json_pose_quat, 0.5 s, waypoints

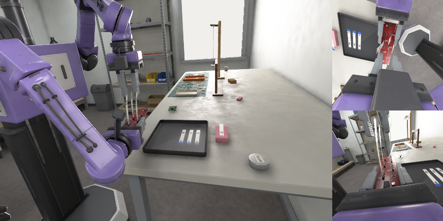R 497 -24 89, -26 97 0, 97 26 0, 49. L 486 0 186, 0 0 -100, -97 -23 0, 28. Camera 816 -465 330, -39 85 -37, 92 38 -9
{"right": {"position": [0.497, -0.024, 0.089], "rotation": [0.561, -0.431, -0.561, -0.430], "gripper": 0.049}, "left": {"position": [0.486, 0.000, 0.186], "rotation": [0.000, -0.785, 0.619, 0.001], "gripper": 0.028}}

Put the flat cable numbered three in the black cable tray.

{"right": {"position": [0.496, -0.024, 0.089], "rotation": [0.561, -0.431, -0.560, -0.431], "gripper": 0.039}, "left": {"position": [0.486, -0.001, 0.186], "rotation": [-0.001, -0.786, 0.619, 0.000], "gripper": 0.000}}
